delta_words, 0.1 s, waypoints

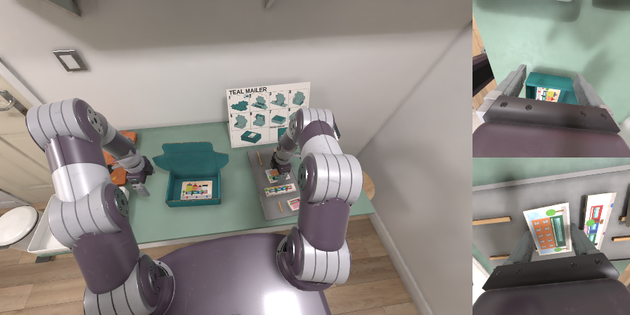R 198 811 482, 0 100 -1, 26 -1 -97, 71. L -360 717 385, 0 100 0, -4 0 100, 94. Base. Head -10 54. Camera 841, 0 81 58, 100 0 0

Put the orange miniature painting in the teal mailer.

R up 30 tipaway 0 close 10 L right 0 B500500500 E502500
